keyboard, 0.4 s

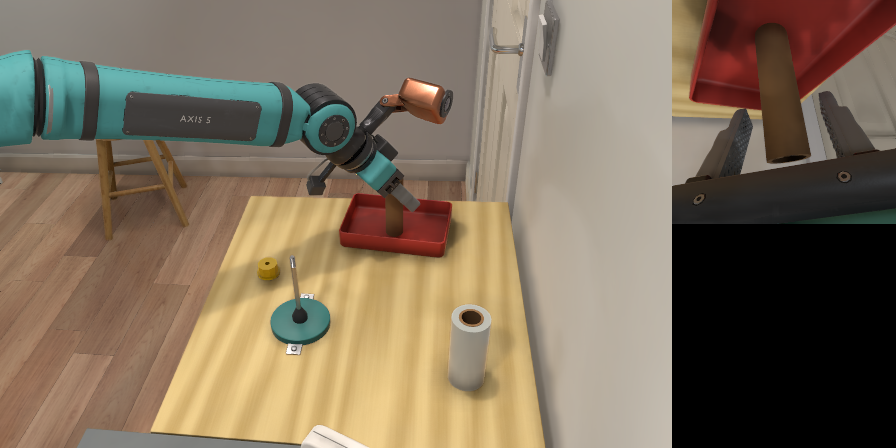R 72 589 877, 54 80 28, -46 0 89, 61. Camera 669, -4 59 80, 100 6 0

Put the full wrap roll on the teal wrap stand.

> a3 r5 s2 x1
